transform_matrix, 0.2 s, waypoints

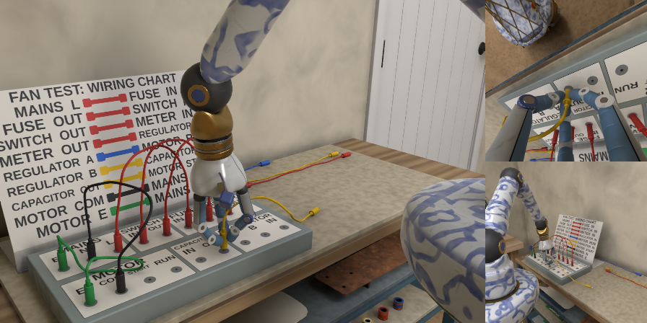R 449 243 84, 2 -14 -99, 85 52 -5, 7, tips 0 -10 144, 12 7 145, -9 4 144. Base. Camera -110 663 461, 73 -60 -34, -63 -77 0
matrix: -0.527 0.850 0.023 0.449 0.841 0.525 -0.135 0.243 -0.127 -0.052 -0.991 0.084; gripper: 0.007; thumb: 0.000 -0.010 0.144; index: 0.012 0.007 0.145; middle: -0.009 0.004 0.144
base: 0.000 0.000 0.000

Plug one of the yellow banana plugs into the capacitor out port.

matrix: -0.527 0.850 0.022 0.448 0.840 0.524 -0.137 0.242 -0.128 -0.054 -0.990 0.076; gripper: 0.015; thumb: -0.002 0.012 0.130; index: -0.014 -0.009 0.126; middle: 0.016 -0.011 0.124
